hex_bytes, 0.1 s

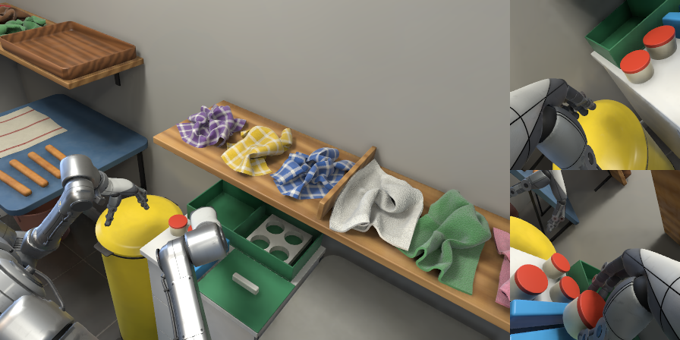R -75 787 742, 14 92 37, -29 -32 90, 50, tips 13 15 134, 25 81 135, 6 82 136, -11 47 60. L -325 849 875, 0 100 0, -68 0 -73, 104, tips 9 10 133, 25 -112 135, 6 -113 135, -11 -113 131. Base. Camera 1637, 4 60 80, 100 -7 0

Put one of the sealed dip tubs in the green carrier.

74C7817FE7D97D77F2A97800800800800800800800800800800800800800800800800800800000800800800800800800800800800800800800800800800
